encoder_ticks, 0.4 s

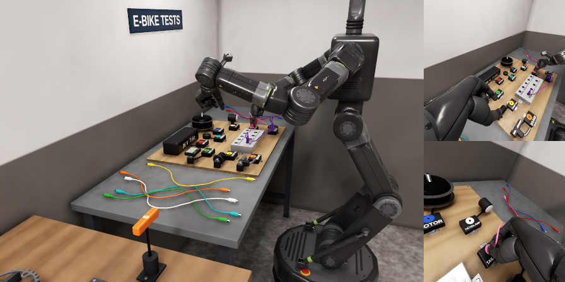R joints 53 32 -83 108 20 -104 137, 448 -146 890, 24 14 -96, 49 -87 0, 0, tips 16 38 124, 17 53 125, 6 44 67, -10 42 59, -21 41 54. L joints 41 62 -15 76 107 -92 -14, 439 400 1112, -29 -49 -82, -87 50 1, 10, tips 15 -29 125, 15 -64 126, 6 -44 74, -10 -40 66, -21 -39 60. Torso joints 387. Base. Camera 21 1519 1421, 35 -87 -35, -93 -36 -2
2654,2409,1105,3279,2275,866,3611,0,16,38,124,17,53,125,6,44,67,-10,42,59,-21,41,54,2516,2757,1878,2917,3266,1000,1894,10,15,-29,125,15,-64,126,6,-44,74,-10,-40,66,-21,-39,60,387,0,0,2048

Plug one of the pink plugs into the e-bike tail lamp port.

2657,2409,1111,3287,2284,855,3605,0,15,40,124,17,50,124,6,43,71,-10,41,63,-21,39,56,2514,2759,1880,2919,3267,1001,1894,10,15,-29,125,15,-64,126,6,-44,74,-10,-40,66,-21,-39,59,387,0,0,2048
